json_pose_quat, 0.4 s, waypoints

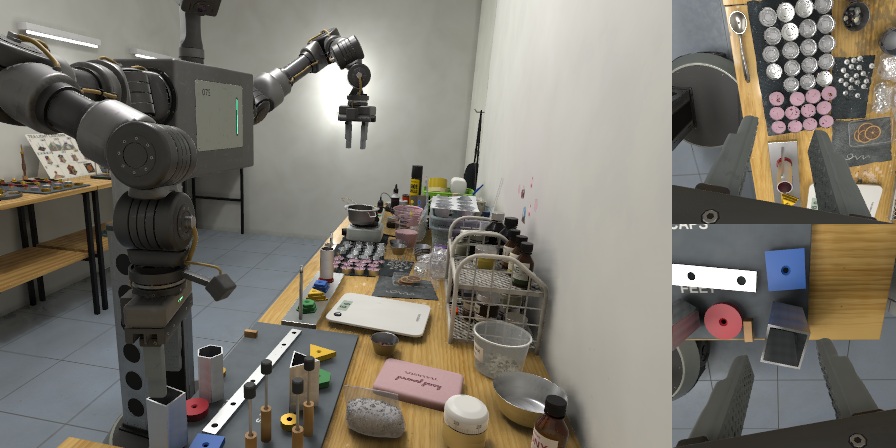R 431 -607 121, 0 0 -100, 34 -94 0, 49. L 399 350 370, 0 0 -100, 98 -18 0, 40. Base. Camera 803 -1037 461, -31 92 -24, 95 32 4
{"right": {"position": [0.431, -0.607, 0.121], "rotation": [0.000, 0.985, 0.174, 0.002], "gripper": 0.049}, "left": {"position": [0.399, 0.350, 0.370], "rotation": [0.000, 0.768, 0.641, 0.000], "gripper": 0.040}, "base": [0.000, 0.000, 0.000]}

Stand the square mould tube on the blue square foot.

{"right": {"position": [0.431, -0.607, 0.117], "rotation": [0.000, 1.000, 0.012, 0.001]}}
